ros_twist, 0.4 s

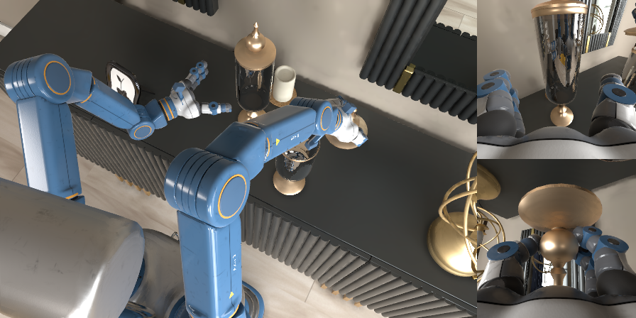R 586 -212 1171, 57 -34 -75, 51 86 0, 36, tips 0 -29 114, 15 30 117, -16 30 117. L 559 156 1093, 83 -55 0, -55 -83 0, 115, tips 0 72 115, 15 -71 117, -15 -71 118. Camera 40 -218 2052, 35 20 -91, 47 -88 -1

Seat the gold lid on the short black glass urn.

right_twist: {linear: {x: -0.119, y: 0.153, z: 0.017}, angular: {x: 0.01, y: -0.01, z: -0.01}}
right_gripper: {position: 0.021}
right_thumb: {thumb_x: 0.000, thumb_y: 0.000, thumb_z: 0.000}
right_index: {index_x: 0.000, index_y: 0.000, index_z: 0.000}
right_middle: {middle_x: 0.000, middle_y: 0.000, middle_z: 0.000}
left_twist: {linear: {x: -0.011, y: 0.013, z: -0.001}, angular: {x: 0.00, y: 0.00, z: 0.00}}
left_gripper: {position: 0.115}
left_thumb: {thumb_x: 0.000, thumb_y: 0.000, thumb_z: 0.000}
left_index: {index_x: 0.000, index_y: 0.000, index_z: 0.000}
left_middle: {middle_x: 0.000, middle_y: 0.000, middle_z: 0.000}
